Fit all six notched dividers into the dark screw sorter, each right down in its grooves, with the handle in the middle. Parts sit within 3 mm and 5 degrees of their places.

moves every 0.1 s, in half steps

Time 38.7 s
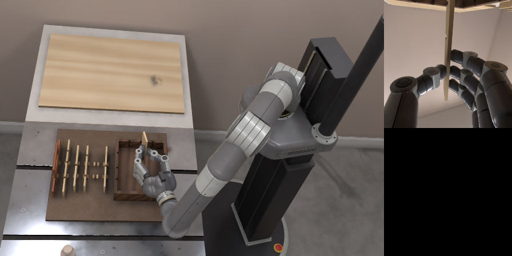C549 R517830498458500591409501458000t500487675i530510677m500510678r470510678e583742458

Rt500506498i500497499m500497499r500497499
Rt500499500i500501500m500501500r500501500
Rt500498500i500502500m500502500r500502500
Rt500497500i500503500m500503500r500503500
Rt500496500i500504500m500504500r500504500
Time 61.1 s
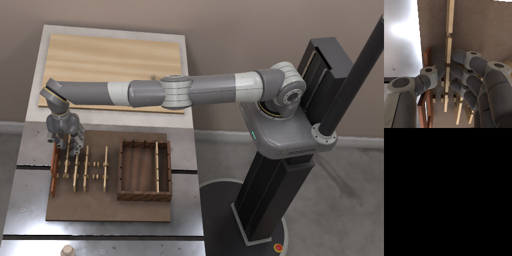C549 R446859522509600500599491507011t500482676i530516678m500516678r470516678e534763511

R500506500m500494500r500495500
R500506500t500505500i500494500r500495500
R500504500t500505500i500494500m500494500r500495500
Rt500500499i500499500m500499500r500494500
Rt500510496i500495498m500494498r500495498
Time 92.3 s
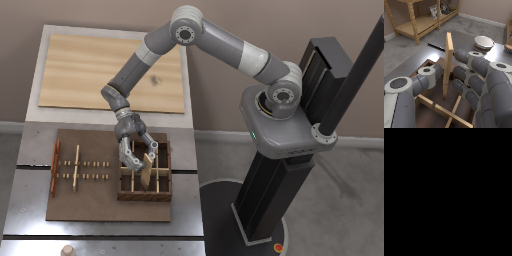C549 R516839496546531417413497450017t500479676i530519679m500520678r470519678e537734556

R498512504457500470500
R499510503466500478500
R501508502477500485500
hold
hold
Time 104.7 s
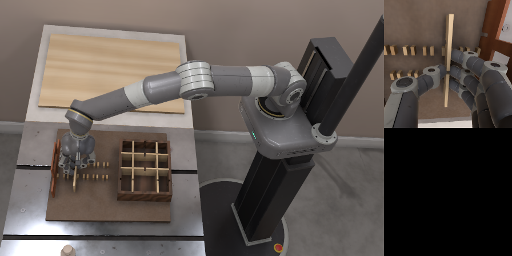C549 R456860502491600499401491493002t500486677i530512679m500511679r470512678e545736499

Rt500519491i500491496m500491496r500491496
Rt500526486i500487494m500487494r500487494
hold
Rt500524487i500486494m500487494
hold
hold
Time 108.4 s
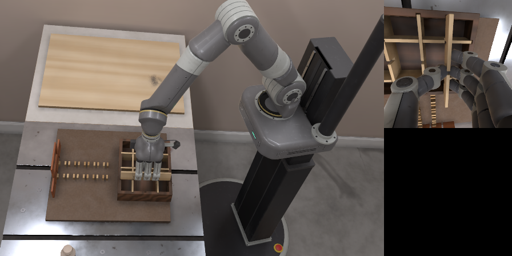C549 R520847492501599487506487401000t500488675i530510678m500510678r470511678e568694518

R500510500
R500512500
R500512500t500523488m500487494r500487494
R500510500
R500510500
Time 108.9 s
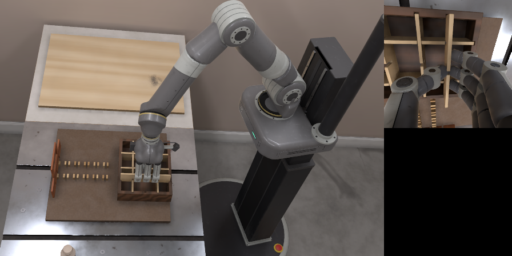C549 R519850492501599487506487401000t500488675i530510678m500510678r470511678e565696518

R500510500
R500510500
R500510500
R500510500
R500510500
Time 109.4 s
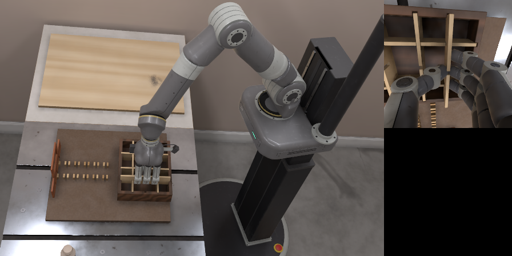C549 R519853492501599487506487401000t500488675i530510678m500510678r470511677e563698517

R500510500
R500510500
R501510502
R501510502
R500510500
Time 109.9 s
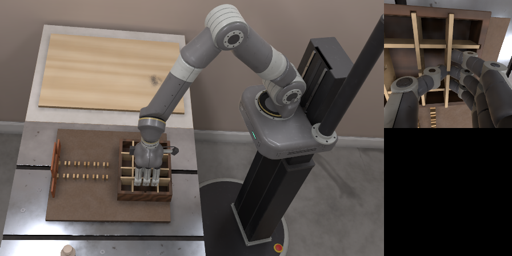C549 R520856492501599487506487401000t500488675i530510678m500510678r470511677e561700517

R500510500
R500510500
R500510500
R500506500
hold
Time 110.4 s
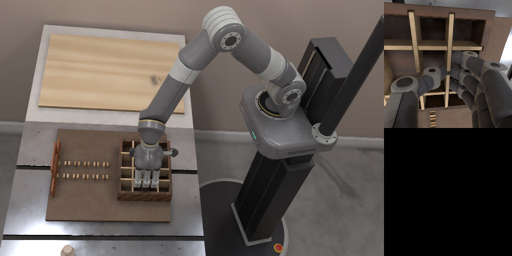C549 R520859492501599487506487401000t500488675i530510678m500510678r470511677e560702517

hold
R500500500
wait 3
Rt500514494i500491497m500492497r500492497
R500502500t500502499i500498499m500499499r500499499
Rt500499500i500501500m500501500r500501500
Rt500498500i500503500m500502500r500502500
Rt500497500i500504500m500503500r500503500
Rm500503500r500503500
Rt500498500
Rm500502500
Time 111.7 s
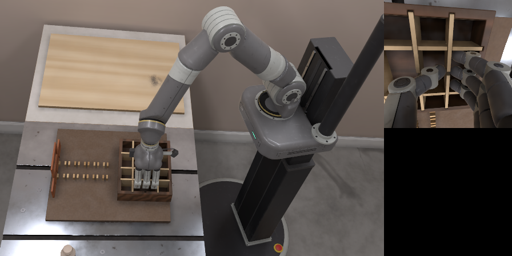C549 R520859492501599487506487401008t500483676i530515678m500515678r470515678e560702517

Rt500498500i500501500
Rm500501500
Rm500501500r500501500
R500496500
R500490500
R500480500
R494472501500504500500
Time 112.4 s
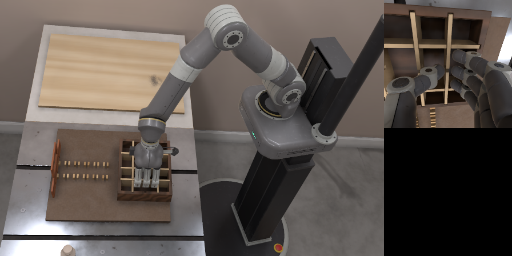C549 R519856492501599487506487401010t500482676i530516678m500516678r470516678e561700517

R481468504500512500500
R459468506500524500500t500497500i500503500m500503500r500502500
R435474508500536500500
R416480510502548499500m500502500
R400484512502556499500i500501500
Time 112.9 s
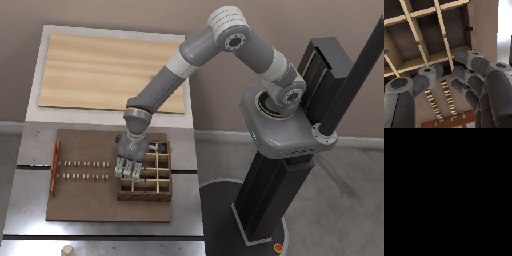C549 R506849494497599488479487403015t500480676i530518678m500518678r470518678e563699515

R393484512501560502500
R391484516499562503500
R391482516499562503500e477540465
R392482513499562503500e478546462
R391482511499562503500
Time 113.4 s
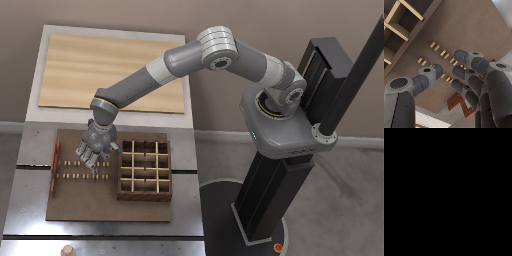C549 R472844497490599492424487436016t500479676i530519678m500518678r470518678e556710506

R390482514499562503500
R393484515499560505500
R396486513499558505500
R407490511498550504500
R423498508498538504500
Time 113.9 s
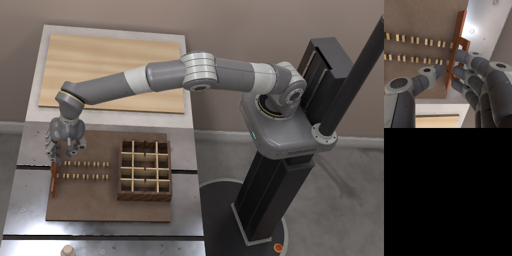C549 R444840501486599498402485484016t500479676i530519678m500518678r470518678e546730502

R444506507499526503500
R468506505499514503500
R484506500
hold
hold
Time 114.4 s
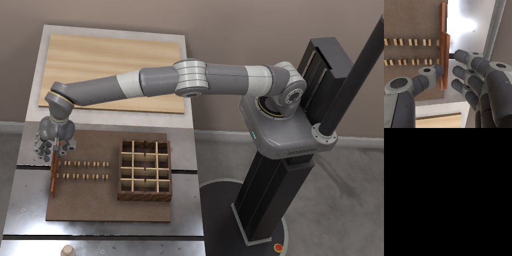C549 R438841501484599499401484493016t500479676i530519678m500518678r470518678e542739504

hold
R500506500
R500514500
R498524501
R497530499t500504500i500495500m500496500r500496500
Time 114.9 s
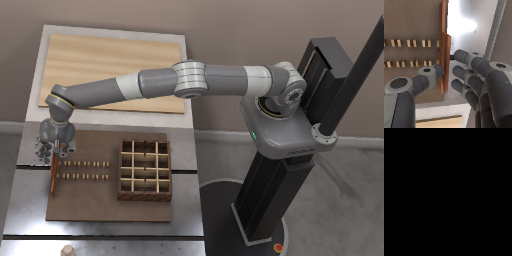C549 R438845501484599499402484493016t500479676i530519678m500518678r470518678e541741504

R500526500t500505500m500495500r500495500
R500518500i500494500m500495500
Rt500505500i500494500m500495500r500495500
R500502500t500505500i500494500m500495500r500495500
Ri500494500m500495500r500495500
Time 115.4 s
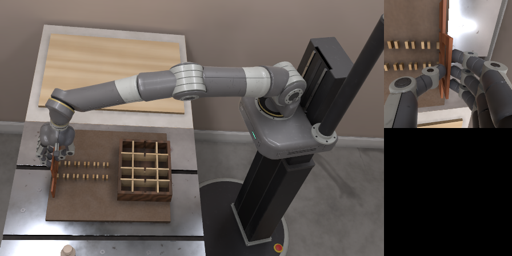C549 R438848501484599498402484493003t500485676i530511679m500512678r470511678e540743504

Rt500499500i500499499m500498500r500498500
Rt500509496i500494497m500496498r500496498
Rt500519491i500490495m500491496r500491496
Rt500526486i500486494m500488494r500488494
Rt500525487
Ri500486494m500487494r500488494
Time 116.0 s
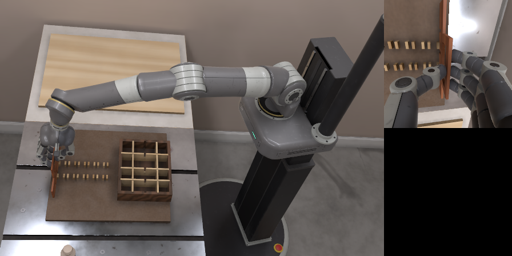C549 R438849501484599498402484493000t500486675i530510678m500510678r470510677e540743504

Rr500488495
R498498501
R498494501
R501488502501500502500
R504476500
R509464499
R519452500
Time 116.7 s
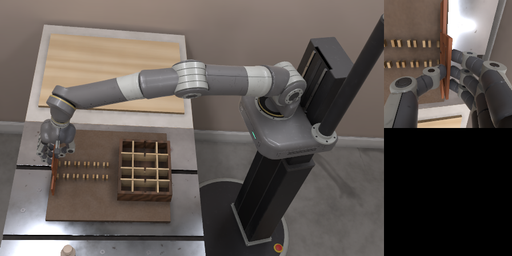C549 R438844501483599499402483493000t500486675i530510678m500510678r470510678e542739503

R530444503e529444485
R550448503e539432479
R569460503500500500500
R589476505
R604490506500500500500
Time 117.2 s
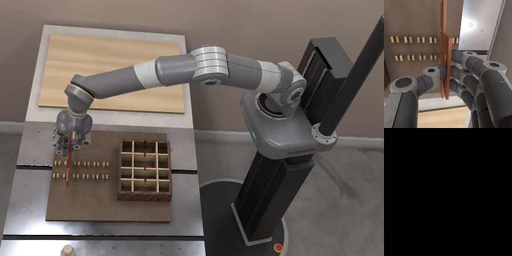C549 R454832502482598498402482493000t500486675i530510678m500510678r470510678e554718499

R611496507501500502500
R613498507501500502500
R613500507
R612500508500502500500e564444502
R612500508501502502500
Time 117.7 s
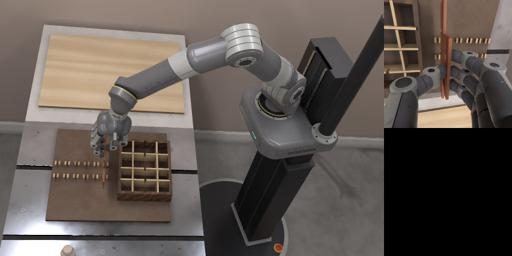C549 R482831504480598498402480493000t500486675i530509678m500510678r470510678e573698500

R613500507
R611502507500500500500
R602504507500500500500
R585506506500500500500
R565508504
